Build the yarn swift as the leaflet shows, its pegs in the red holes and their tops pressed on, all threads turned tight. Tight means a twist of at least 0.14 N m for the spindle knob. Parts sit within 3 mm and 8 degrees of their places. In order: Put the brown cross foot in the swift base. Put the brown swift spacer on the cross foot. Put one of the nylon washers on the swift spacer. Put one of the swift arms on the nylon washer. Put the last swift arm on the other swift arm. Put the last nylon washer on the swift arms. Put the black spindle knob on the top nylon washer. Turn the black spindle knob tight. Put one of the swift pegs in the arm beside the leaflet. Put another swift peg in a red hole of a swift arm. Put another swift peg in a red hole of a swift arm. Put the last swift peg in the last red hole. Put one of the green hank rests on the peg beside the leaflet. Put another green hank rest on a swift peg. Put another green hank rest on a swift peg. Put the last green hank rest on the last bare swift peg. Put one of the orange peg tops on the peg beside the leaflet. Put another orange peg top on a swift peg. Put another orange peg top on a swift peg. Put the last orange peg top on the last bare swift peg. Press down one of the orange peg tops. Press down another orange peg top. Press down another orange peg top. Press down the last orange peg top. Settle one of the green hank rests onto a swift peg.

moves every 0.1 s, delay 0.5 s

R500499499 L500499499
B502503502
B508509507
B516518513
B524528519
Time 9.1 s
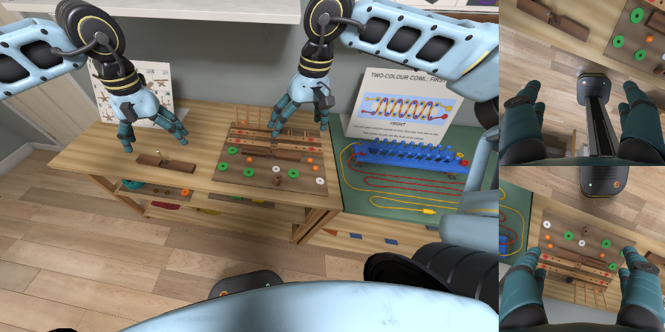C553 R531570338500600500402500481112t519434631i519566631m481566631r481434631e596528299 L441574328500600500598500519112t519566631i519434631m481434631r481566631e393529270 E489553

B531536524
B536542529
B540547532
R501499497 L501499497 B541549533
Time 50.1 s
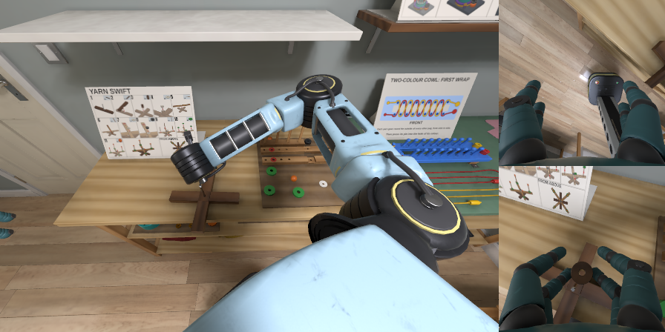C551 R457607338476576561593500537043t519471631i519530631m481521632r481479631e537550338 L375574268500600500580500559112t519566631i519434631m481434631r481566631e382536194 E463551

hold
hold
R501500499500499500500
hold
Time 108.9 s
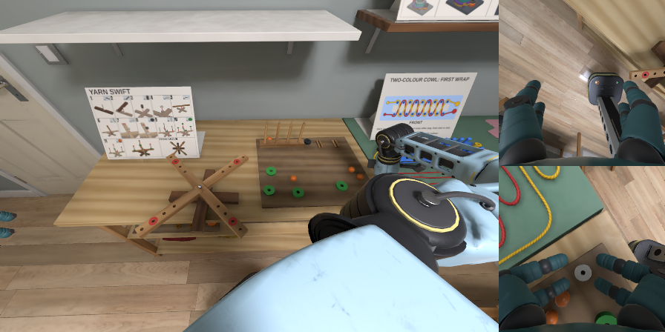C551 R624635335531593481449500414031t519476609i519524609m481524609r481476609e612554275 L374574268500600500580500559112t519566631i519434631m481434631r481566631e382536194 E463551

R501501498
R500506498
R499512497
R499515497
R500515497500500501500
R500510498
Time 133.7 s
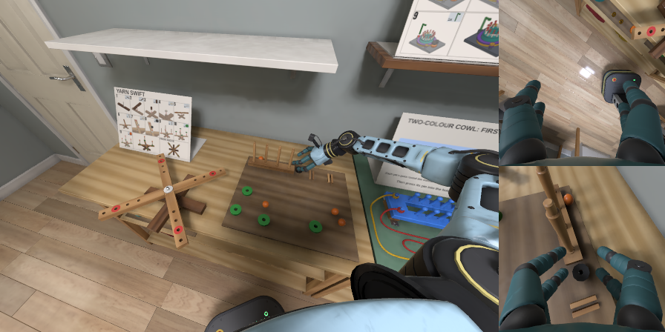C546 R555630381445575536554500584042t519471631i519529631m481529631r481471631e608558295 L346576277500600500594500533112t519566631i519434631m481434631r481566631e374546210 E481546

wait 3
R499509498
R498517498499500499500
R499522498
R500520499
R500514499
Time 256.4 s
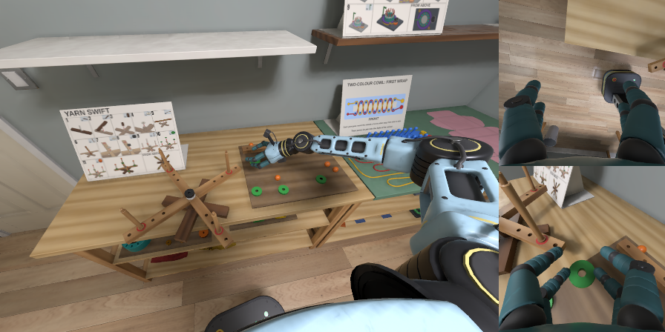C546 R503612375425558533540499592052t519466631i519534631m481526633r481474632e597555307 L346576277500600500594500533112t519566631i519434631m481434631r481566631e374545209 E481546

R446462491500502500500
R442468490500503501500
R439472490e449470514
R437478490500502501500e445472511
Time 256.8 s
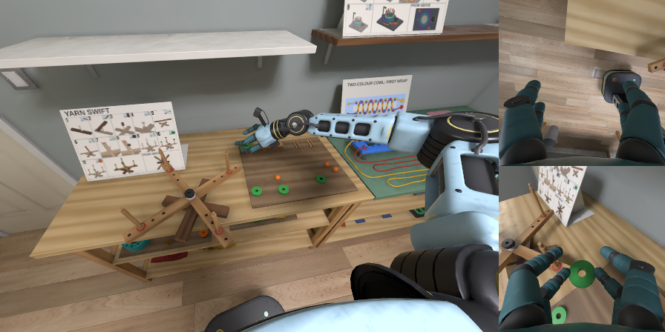C546 R492592374426558535542499591052t519466631i519534631m481526633r481474632e592544310 L346576277500600500594500533112t519566631i519434631m481434631r481566631e374545210 E481546

R436483490501502500500e441477509
R435489490501503500500
R435496490
R437503490500503501500
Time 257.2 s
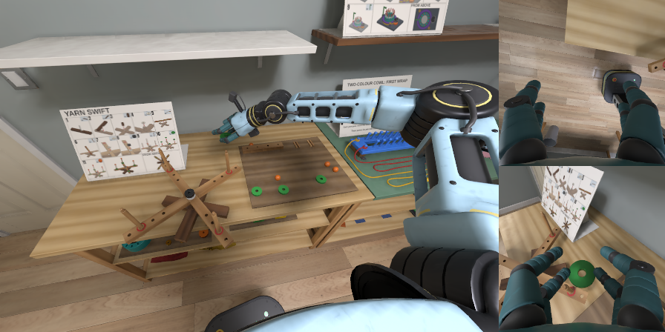C546 R470580371427558536545500590052t519466631i519534631m481526633r481474632e579534315 L346576277500600500594500533112t519566631i519434631m481434631r481566631e374545209 E481546

R440511490
R452518492500502501500
R465524493
R481524496
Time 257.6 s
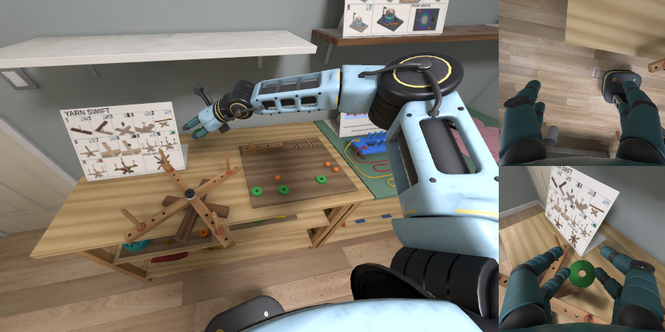C546 R450577368429559538547499588052t519466631i519534631m481526633r481474632e559528318 L346576277500600500594500533112t519566631i519434631m481434631r481566631e374545209 E481546

R492521498
R499514499
hold
hold
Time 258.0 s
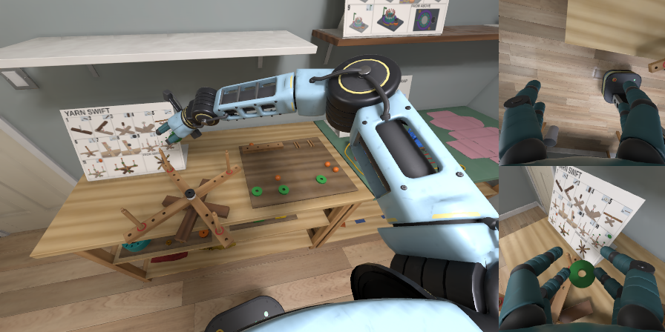C546 R433582366429559539548500587052t519466631i519534631m481526633r481474632e542530318 L347576277500600500594500533112t519566631i519434631m481434631r481566631e375545209 E481546

hold
hold
hold
hold
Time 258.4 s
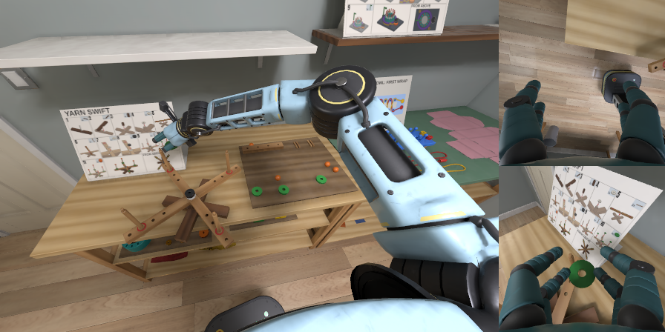C546 R430588365429558540549500587052t519466631i519534631m481526633r481474632e538533318 L347576277500600500594500533112t519566631i519434631m481434631r481566631e374545209 E481546

R503499499
hold
hold
hold
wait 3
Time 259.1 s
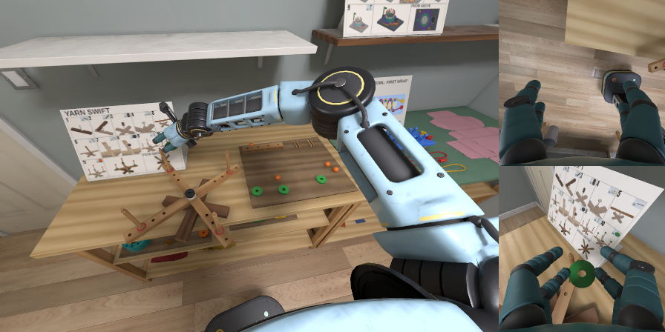C546 R430588366429558540549500587052t519466631i519534631m481526633r481474632e539533318 L347576277500600500594500533112t519566631i519434631m481434631r481566631e374545209 E481546

R494500499e489500497
R486500499e481504496
R480499499e477507495
R477499498e476511495
R477499499e475514495
R479499499e477513494
R486502499e481512496
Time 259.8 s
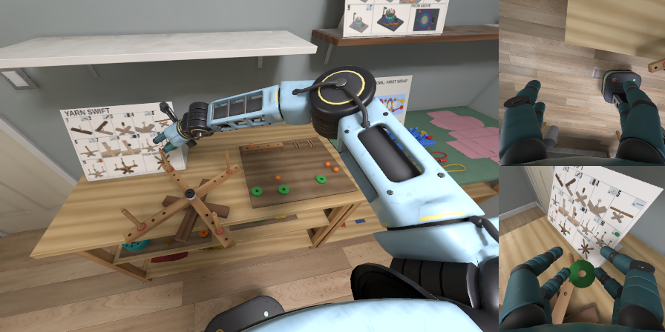C546 R429588365429558540549500587052t519466631i519534631m481526633r481474632e536533317 L347576277500600500594500533112t519566631i519434631m481434631r481566631e374545209 E481546

R492505499e488510497
R498508499e493508499
R500511499e495508499
R501513499e497508499
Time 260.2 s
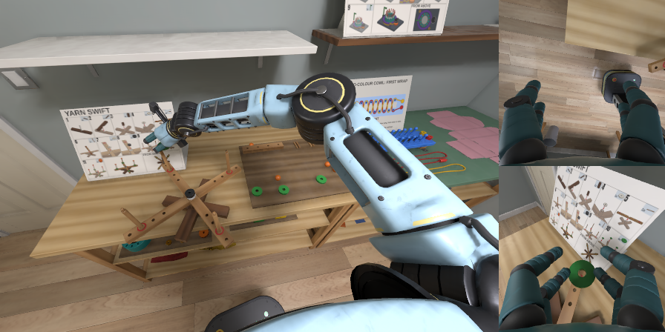C546 R421588366429559539549500587052t519466631i519534631m481526633r481474632e529537316 L347576277500600500594500533112t519566631i519434631m481434631r481566631e374545209 E481546

R502513499e496508500
R502509499e497506500
Re499505500
hold
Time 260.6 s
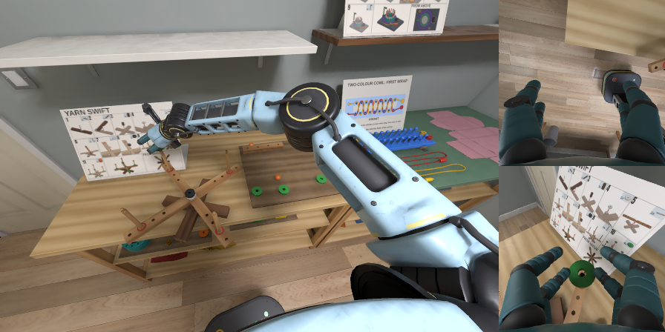C546 R418590366429558540549500587052t519466631i519534631m481526633r481474632e526539315 L347576277500600500594500533112t519566631i519434631m481434631r481566631e374545209 E481546

R502500498
hold
hold
hold
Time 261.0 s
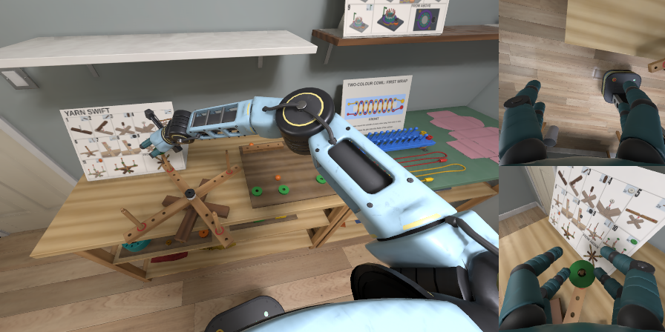C546 R418594366429558540549500587052t519466631i519534631m481526633r481474632e525541315 L347576277500600500594500533112t519566631i519434631m481434631r481566631e374545209 E481546

R502509499
R502520499
R502535499
R502545499
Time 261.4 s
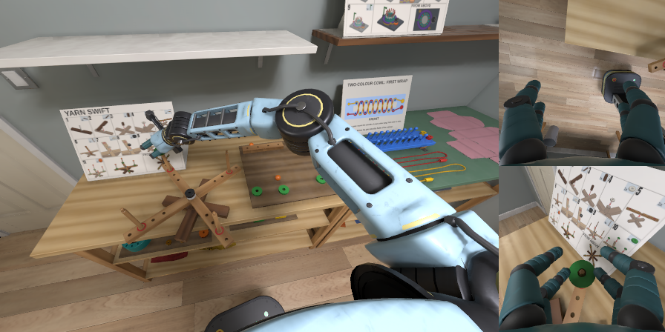C546 R418594366429558540549500587052t519466631i519534631m481526633r481474632e525541315 L347576277500600500594500533112t519566631i519434631m481434631r481566631e374545209 E481546

R502546499501501500500e491533499
R502542498
R502531498
R502521498
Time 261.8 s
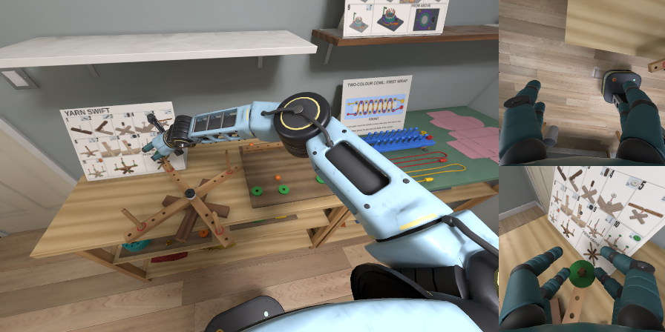C546 R418600366429558540549500587052t519466631i519534631m481526633r481474632e524544315 L347576277500600500594500533112t519566631i519434631m481434631r481566631e374545209 E481546

R502511498
hold
hold
hold
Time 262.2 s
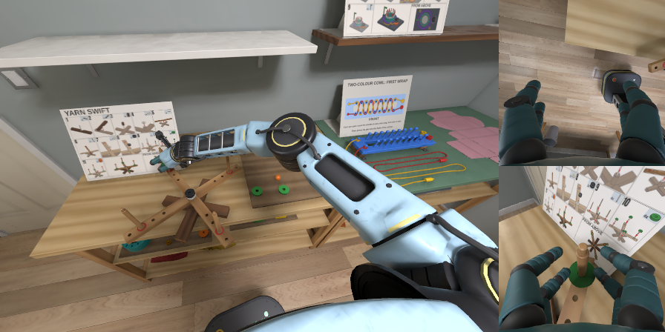C546 R418614366429558541549499587052t519466631i519534631m481526633r481474632e522553314 L347576277500600500594500533112t519566631i519434631m481434631r481566631e374545209 E481546

hold
Rm500498499r500502499
Rm500499500r500499500
Rt500498500i500502500m500502500r500498500
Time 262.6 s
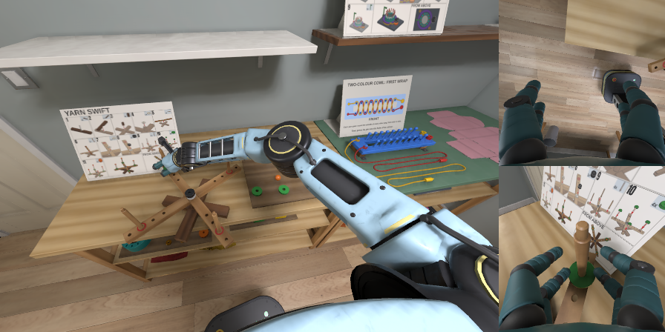C546 R418617366429558541549499587052t519466631i519534631m481526633r481474632e522555314 L347576277500600500594500533112t519566631i519434631m481434631r481566631e374545209 E481546

Rt500496500i500504500m500504500r500497500
Rt500499500i500501500
Rt500501500m500503500r500497500
Rm500507499r500493499
Ri500499500m500506499r500494499
Rm500504499r500496499
Rm500501499r500499499
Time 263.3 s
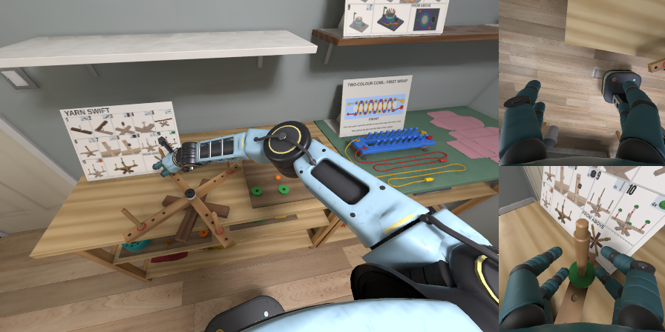C546 R418617366429558541549499587056t519463631i519536631m481529633r481471633e522555314 L347576277500600500594500533112t519566631i519434631m481434631r481566631e374545209 E481546

hold
hold
R509497494m500499500
R517495490
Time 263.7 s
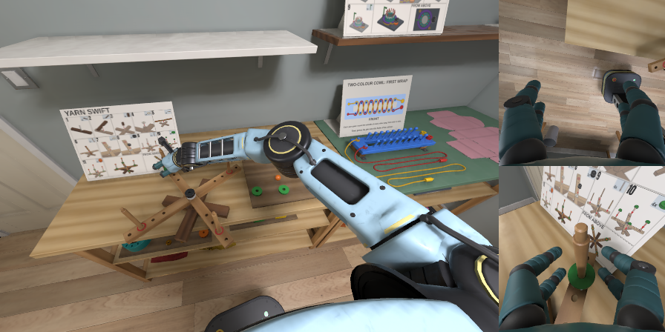C546 R418617366429558541549499587054t519465631i519535631m481535632r481465632e522555314 L347576277500600500594500533112t519566631i519434631m481434631r481566631e374545209 E481546

R523492487
R526489485
R526485485
R526481484499500500500
R532478479498500499500
